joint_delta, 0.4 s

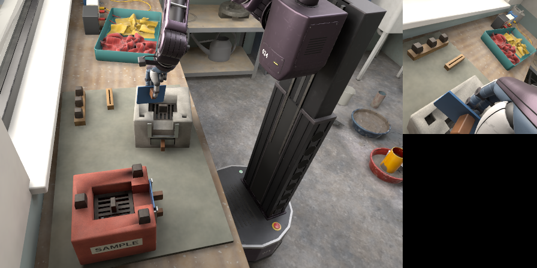R joints 120 6 -133 94 -72 77 -16, 497 -48 233, 10 19 -98, 0 -98 -19, 25, tips 13 20 104, 20 58 105, 5 58 105, -8 36 47, -18 35 43. Torso joints 734. Base. Camera 732 681 815, -36 -62 -70, -91 41 11

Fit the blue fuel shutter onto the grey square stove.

R450405519410581539651485t502519495i498489497m500490496r500500500l501499501
